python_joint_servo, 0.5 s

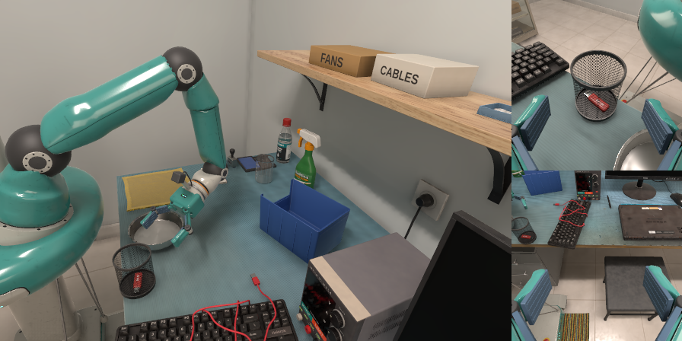R joints -1 29 93 47 65 65, 515 -35 357, 1 88 -47, 100 2 5, 96. L joints 94 37 114 28 77 3, 148 395 106, 50 -78 -37, -84 -54 0, 96. Torso joints 550. Camera 729 370 602, -79 37 -49, 40 91 5
right.servo_j([-0.024, 0.504, 1.627, 0.821, 1.143, 1.133])
right.gripper.move(0.096)
left.servo_j([1.642, 0.652, 1.986, 0.490, 1.337, 0.059])
left.gripper.move(0.096)
torso.move(0.550)

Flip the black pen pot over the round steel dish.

left.servo_j([1.541, 0.722, 2.169, 0.621, 1.102, -0.050])
